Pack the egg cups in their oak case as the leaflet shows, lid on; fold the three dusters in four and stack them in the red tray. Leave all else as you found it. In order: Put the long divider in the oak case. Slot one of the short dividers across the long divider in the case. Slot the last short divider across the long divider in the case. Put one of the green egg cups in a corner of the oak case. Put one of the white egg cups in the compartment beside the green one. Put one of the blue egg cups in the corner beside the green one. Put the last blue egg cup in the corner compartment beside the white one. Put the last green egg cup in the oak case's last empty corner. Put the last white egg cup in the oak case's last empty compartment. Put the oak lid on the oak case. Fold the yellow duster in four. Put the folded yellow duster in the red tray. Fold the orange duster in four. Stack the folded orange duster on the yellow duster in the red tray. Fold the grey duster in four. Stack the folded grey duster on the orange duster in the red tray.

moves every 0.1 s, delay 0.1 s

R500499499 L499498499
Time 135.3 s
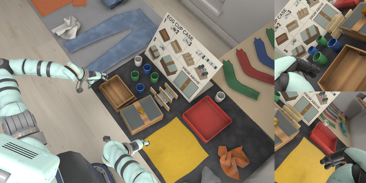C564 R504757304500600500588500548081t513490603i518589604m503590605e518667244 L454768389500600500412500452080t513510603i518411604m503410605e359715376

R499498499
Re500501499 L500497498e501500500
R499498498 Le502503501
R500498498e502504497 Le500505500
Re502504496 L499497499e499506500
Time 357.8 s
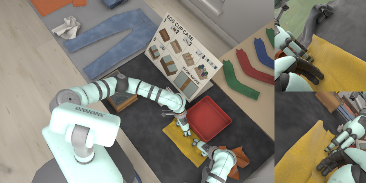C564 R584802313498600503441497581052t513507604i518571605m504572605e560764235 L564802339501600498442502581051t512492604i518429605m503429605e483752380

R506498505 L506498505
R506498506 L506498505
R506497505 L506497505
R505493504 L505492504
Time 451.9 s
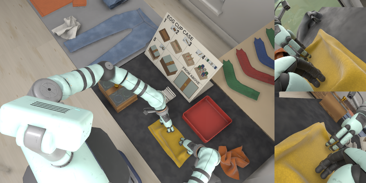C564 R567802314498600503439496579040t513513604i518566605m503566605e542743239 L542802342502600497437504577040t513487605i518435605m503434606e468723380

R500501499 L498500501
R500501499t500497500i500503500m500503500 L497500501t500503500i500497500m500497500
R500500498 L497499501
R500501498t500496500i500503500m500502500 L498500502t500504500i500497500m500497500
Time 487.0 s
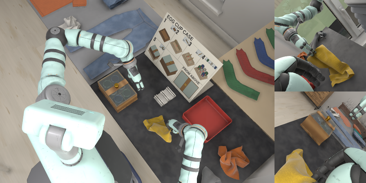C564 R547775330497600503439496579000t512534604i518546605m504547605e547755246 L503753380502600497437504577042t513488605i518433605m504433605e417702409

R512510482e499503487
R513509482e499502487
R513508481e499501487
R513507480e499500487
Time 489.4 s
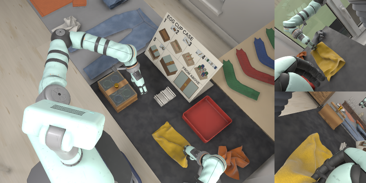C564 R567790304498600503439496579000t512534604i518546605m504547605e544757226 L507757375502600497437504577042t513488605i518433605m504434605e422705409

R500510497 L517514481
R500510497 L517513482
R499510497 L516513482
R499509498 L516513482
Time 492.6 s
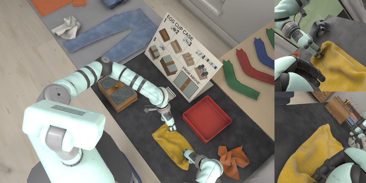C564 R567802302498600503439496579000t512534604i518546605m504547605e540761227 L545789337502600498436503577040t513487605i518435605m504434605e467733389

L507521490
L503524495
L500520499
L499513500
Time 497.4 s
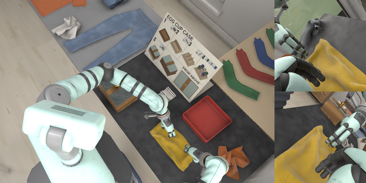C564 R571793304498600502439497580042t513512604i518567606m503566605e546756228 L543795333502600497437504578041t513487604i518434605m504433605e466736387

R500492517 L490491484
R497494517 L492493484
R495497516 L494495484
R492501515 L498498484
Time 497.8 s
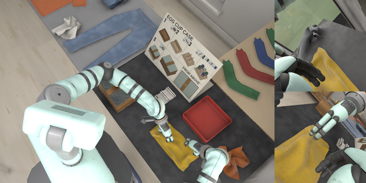C564 R571791313498600502439497579042t513512604i518567606m503566605e548755236 L539792325502600497437504578041t513488604i518434605m504433605e466736387

R489504515 L503501485
R489505514 L507504485
R488505514e493506513 L509506486
R488505514 L509507486
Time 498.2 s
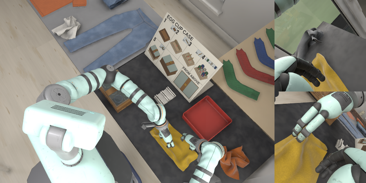C564 R567793318498600502439497579042t513512604i518567606m503566605e546756239 L541793320502600497437504578041t513488604i518434605m504433605e470737384

R488505514 L508507486
R491504511 L506505489
R493502507 L504502493
R496500504 L502500496
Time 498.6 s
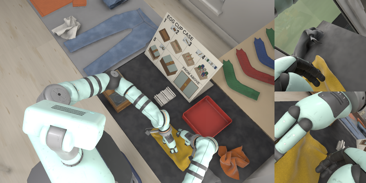C564 R563795324498600502439497580042t513512604i518567606m503566605e544758244 L545796314502600497437504578041t513488604i518434605m504433605e474739378

R498499501
hold
hold
R498502500 L499502500
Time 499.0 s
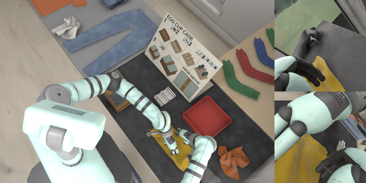C564 R562796325498600502439497580042t513512604i518567606m503566605e543758245 L546797313502600497437504578041t513488604i518434605m504433605e474740377

R498506500501499500500 L499506499
R498507500 L499506499
R498507500 L500506499500499499500
R498507500 L500506499
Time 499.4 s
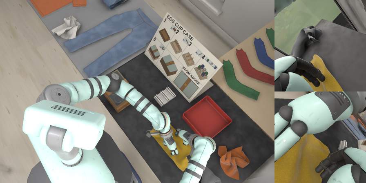C564 R561799325498600503439496579042t513512604i518567606m503566605e542759245 L546799313502600497437504578041t513488604i518434605m504433605e474741376

R498506500 L499506499
R499503500 L499503499
hold
hold
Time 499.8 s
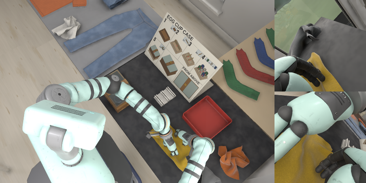C564 R561802325498600503439496579042t513512604i518567606m503566605e541760245 L546802313503600497436504577041t513488604i518434605m504433605e474743375

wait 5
R498499500 L499499500501500500500
R498501501500501501500 L499500500
R499502500
R499501500 L499500500
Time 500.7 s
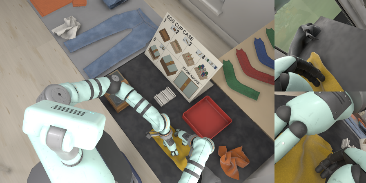C564 R561802326497600503439496579042t513512604i518567606m503566605e541760245 L546802313503600498436503577041t513488604i518434605m504433605e474743374

R499500500 L499500500
R499500500 L499500499
R499500500 L498500499
R499500499 L497500499
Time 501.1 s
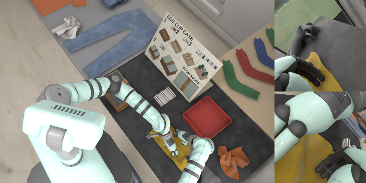C564 R561803326497600503440496580042t513512604i518567606m503566605e541760246 L546803312502600498436503577041t513488604i518434605m504433605e474743374

R499501499 L497500498
L496500498
L496500498
R500501500 L496501498500500501500
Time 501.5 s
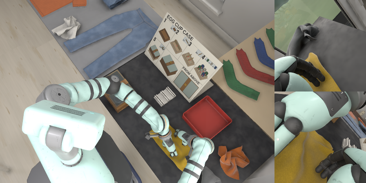C564 R561803326497600503439496580042t513512604i518567606m503566605e541760246 L545803312503600498436503577041t512488604i518434605m504433605e474743374

Rt500503500i500498499m500499499 L497501498t501497500i500502500m500501500
R499501500500500500500t500510499i500493499m500496499 Lt502490499i500506499m500504499
Rt501517498i500489499m500494499 L498501499t502484498i500510499m500506499
Rt501518497i500490499m500494499 Lt502485498i500510499m500506499
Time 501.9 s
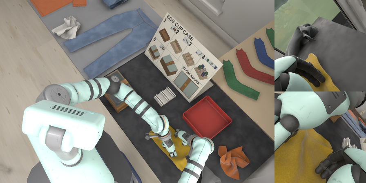C564 R561803326498600503440497580036t513515604i518562605m503564605e541760246 L544803311502600498436503577034t512483604i517438605m504435605e474743374

Rt501514497i500491498m500494499 L499501500t502488498i500509499m500506500
Rt500506499i500496499m500495500 Lt501495499i500505499
R499500499t499499501i500499500 Lt500500501i500502500m500503500
R499500499t499496502i500501501 L498501500t500503501
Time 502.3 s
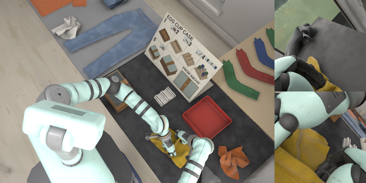C564 R561804326497600503440496580012t514530602i518553603m503557604e541760246 L544804311502600498436503577013t514471602i517447604m504442604e474744374

R500501499t499495502 Lt500504502i500499501
Ri500501501 Lm500501501
Rt499495502m500499501 Lt500505502
Rt499495502i500502501
R500502499t499494502m500500501 Li500498500
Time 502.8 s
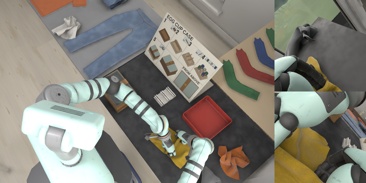C564 R561803326497600503440496580013t514529603i518554604m503556605e541760246 L544803311502600498436503577014t513472603i517446605m504444605e474744374

Rt499492502i500504501m500502501 Lt500507501i500496501m500498500
Rt499490501i500506500m500504500 Lt500510501i501494501m500496500
R500502499t499489501i500506500m500505500 Lt500510501i501494501m500496500
Rt498488501i500506500m500505500 Lt500510501i501494500m500496500
Rt498488502 Lt500510501i500495500
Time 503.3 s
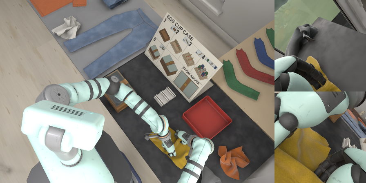C564 R561803326497600503440496580022t514525603i518559605m503559605e541760246 L544803311502600498436503577023t513476603i518442605m504440605e474744374

Rt498489502i500503501m500503501 L499501501t500510501
R500502499t498489502i500502501 Lt500510502m500499501
R500502499t499497501m500501500 Lt500500501i500501500
Rt500506499i500495499m500497499 Lt501491499i500506499m500503499
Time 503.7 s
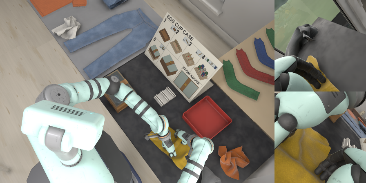C564 R561803326498600503440496580030t513520604i518563606m503563606e541760246 L544803311502600498436503577031t513482604i518438605m504438606e474743374

Rt501513497i500491498m500494498 Lt501484496i500510498m500505498
R500501499t501517495i500489497m500493498 Lt501482495i500511498m500506498
Rt501514496i500492498 Lt501487496m500505499
R499501500t501509498i500494499m500496500 Lt501492498i500506499m500504500
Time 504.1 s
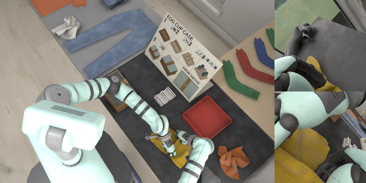C564 R561804326497600503440496580007t514534600i518553603m504556603e541760246 L544804311502600498436503577007t514466600i518448603m504444603e474744374

Rt500503500 Lt500497500i500504499
R499500499t500501501i499498500 L499500500t500500501i500502500
Rt500499501 Lt499502502i500500501m500501501
R500501499t500497502i500500501m500500501 L499501500t499504502i500499501m500500501
R500502499t500496502i500501501 Lt499504502i500498501
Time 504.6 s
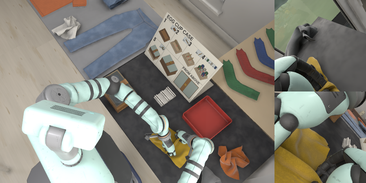C564 R561804326497600503440496580006t513535602i517552604m504554604e541760246 L544804311502600498436503577005t514466601i518450604m504446604e474744374

Rt500495502 Lm500500501
Ri500502501 Lt499504501
Rt500493502m500501501 Lt499506502i500497501
Ri500501501m500500501 Lt499507502i500498501
R499502499t499492502
Rt500495502i500502501m500501501 Lt500503501
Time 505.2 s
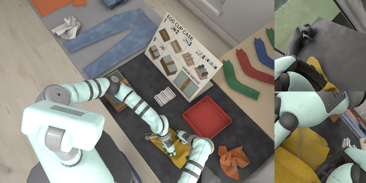C564 R561803326497600503440496580009t513531603i517552605m504553605e541760246 L544803311502600498436503577009t513469603i518448605m504447605e474744374

R500502499t500503500i500498500m500499500 Lt500497499i500502499m500502499
Rt501509497i500494498m500497499 Lt501490497i500506498m500504499
Rt501512496i500492497m500495498 L499501500t501488495i500508497m500505498
Rt501512495i500491497m500495498 Lt501489496m500504499
Li499506498
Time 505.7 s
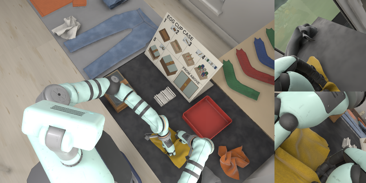C564 R561804326497600503440496580002t513536602i518550604m504551604e541760246 L544804311502600498436503577001t513465602i518451603m504450604e474744374

L499501500
Rt502510496 Lt501490496m500503499
Li500507498
hold
Ri499493498 L500502500
hold
R500502500
Rt502511496m500497500
R500502499 L499501500
Ri500492497m500497499
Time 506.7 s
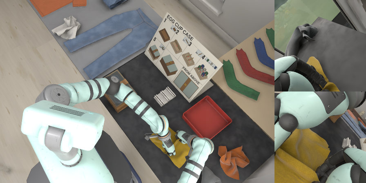C564 R561804326497600503440496580000t512536602i518548604m503550604e541760246 L544804311502600498436503577001t513465602i517452604m503450604e474744374

Rm500496499 L499502500
Rt502512495 Lt501489496
Ri499492497
hold
Lm500503499
hold
R500500500 L499500500
R500496500 L499495500i500508498
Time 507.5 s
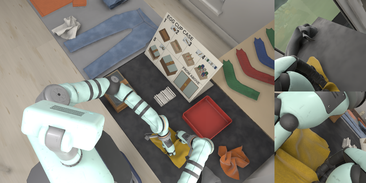C564 R561803326497600503440496580000t512536603i518548604m503549604e541760246 L544804311502600498436503577001t513464602i517451604m503450604e474744374

R500490499 L500489500
R499483500 L499484499m501504499
R498480500 L498481499t501488495i499508497
R499480499 L498480500
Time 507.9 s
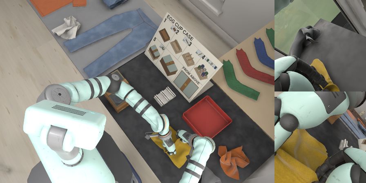C564 R561799326497600503440496580000t512536603i518549604m503549604e542759245 L544799311502600498436503577001t513464603i518452605m504451604e474742375

R499480500 L499480500i499509497
R499481501499500500500i500491497 L499481500
R500481500 L499481500m500504499
R499481500 L499481500
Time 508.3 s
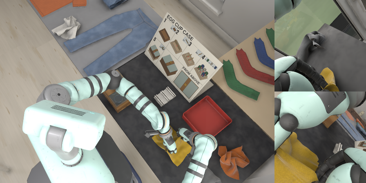C564 R561791326498600502440497580000t512536603i518548604m503549604e545757244 L544791311502600498436503577001t513465603i517452605m504451604e475738378

R498483500i499491497 L499483499
R499487499 L499486499m500504498
R499492499 L499491500t502487495
R499496500t502513495m500496499
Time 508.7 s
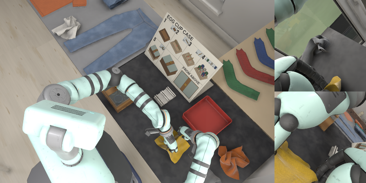C564 R561785325498600502440497580000t512536603i518548605m503548604e548755243 L544784311502600498436503577000t513465603i517452605m504452604e476734380

Li500509496
hold
Ri499490496
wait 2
R499493500 L499493500
R499486500 L499486500
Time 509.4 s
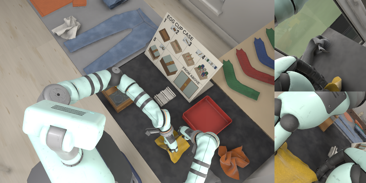C564 R561784326498600502440497580000t512536603i518548605m503548605e548754243 L544784311502600498436503577000t513464603i518451605m504451604e476734380

R500480500500500499500 L499480500
R501477501e507492503 L500477501500500499500
R501475501e507491505 L501476501
R501475502 L501476501499501500500
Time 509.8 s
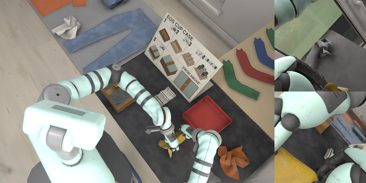C564 R562777326499600502440497580000t512536603i518548605m503548605e551751243 L545777312502600498436503577000t513464603i518451605m504451604e477729382

R502477502 L501476502
R503477502501499500500 L502477503
R504477503 L503477503500500499500
R505478504501500499500 L504478503
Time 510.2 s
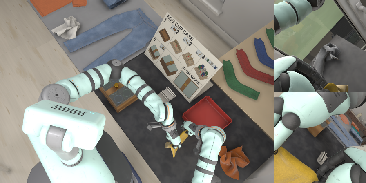C564 R563767327499600503439497579000t512536603i518548605m503548605e555746245 L546767313503600497437504578000t513464603i518451605m504451604e479723383

R507478505 L506478505501500499500
R508478506 L508478507
R509478508501500499500 L510478508501500499500
R511479509 L511479509
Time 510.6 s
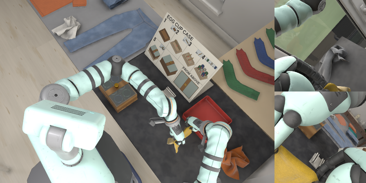C564 R566757329499600504439497579000t512536603i518548605m503548605e559740247 L549758315504600498437504578000t513464603i518451605m504451604e481717384

R512480510501500499500 L512480510501500499500
R513481511501500498500 L513481510
R513482511 L513482510501500499500
R513483511501501499500 L513483510501500498500
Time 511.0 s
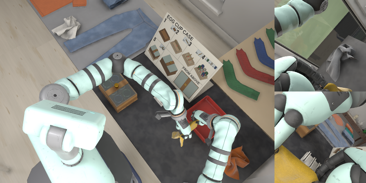C564 R572749334501600505439497579000t512536603i518548605m503548605e562733253 L555749319505600499437504578000t513464603i518451605m504451604e483711384

R513485511501501498500e501488518 L513485511
R513487510501500498500 L513487511501499498500
R514488511502500498500 L513489511501499498500
R514489511502500497500 L514489511501500498500
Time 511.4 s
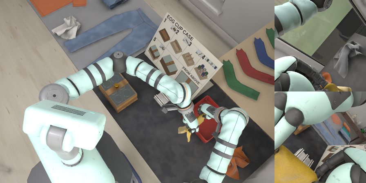C564 R579743339502600506439497579000t512536603i518548605m503548605e563727260 L562743324507600500437504578000t513464603i518451605m504451604e485708383

R514489511501500497500 L515489511502500498500
R515489512501500497500 L515490512502500498500
R517491513502501497500 L516491513502500497500
R517491513502501497500 L516492513
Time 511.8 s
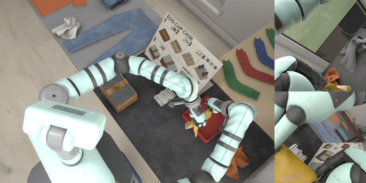C564 R586739344505600508439497579000t512536603i518548605m503548605e563720267 L569739330509600502437504578000t513464603i518451605m504451604e487705380

R517492514502500497500 L517493513501500498500
R517493513 L517494513502500497500
R513495511501500498500 L513496510
R508496507 L508497507
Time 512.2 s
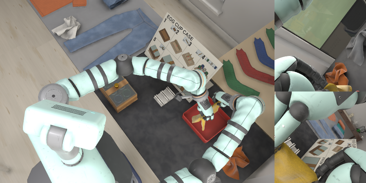C564 R594737350508599510439497579000t512536603i518548605m503548605e561710276 L577737336512599504438504578000t513464603i518452605m504451604e490704376

R503497503501501498500 L503498503
hold
hold
hold
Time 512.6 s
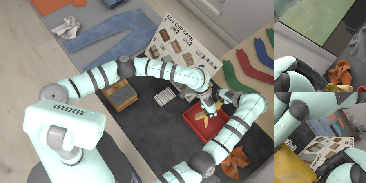C564 R597736353509599511439497579000t512536603i518548605m503548605e559705280 L580736339513599505438504578000t513464603i518452605m504451604e492703374

hold
hold
hold
hold
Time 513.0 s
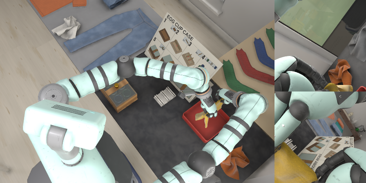C564 R597736353510599511439497579000t512536603i518548605m503548605e559705280 L580736339513599505437504578000t513464603i518452605m504451604e492703374

hold
B501500500
B508500500
B518500500
